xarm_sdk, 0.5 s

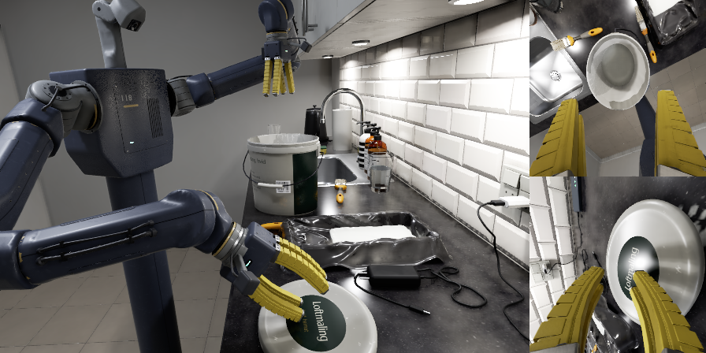R 720 -301 60, 69 33 -64, -59 -26 -77, 45. L 458 219 368, 0 0 -100, 3 -100 0, 110. Camera 877 -761 409, -43 86 -27, 90 43 -6
right.set_servo_cartesian([719.6, -301.1, 59.7, -129.9, 0.4, -65.2])
right.set_gripper_position(345)
left.set_servo_cartesian([458.4, 219.4, 368.0, -179.9, 0.1, 1.8])
left.set_gripper_position(848)

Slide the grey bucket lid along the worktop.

right.set_servo_cartesian([695.5, -313.2, 42.3, -129.9, 0.4, -65.2])
right.set_gripper_position(332)
